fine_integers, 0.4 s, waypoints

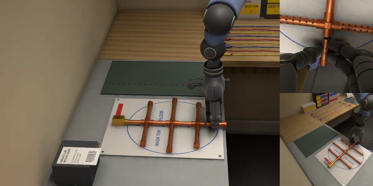R 544 -20 31, -5 -2 -100, 51 -86 -1, 7, tips 0 -19 175, 15 12 177, -15 10 177. Base. Camera -15 1129 913, 51 -69 -52, -82 -57 -5
54398,-1966,3083,30251,8239,-797,701,0,-1873,17545,1517,1163,17710,-1517,994,17688,0,0,0

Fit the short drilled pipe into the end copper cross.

54926,-1806,2805,30187,8205,-893,0,0,-407,16943,1517,88,17224,-1517,-355,17035,-3,-7,-5
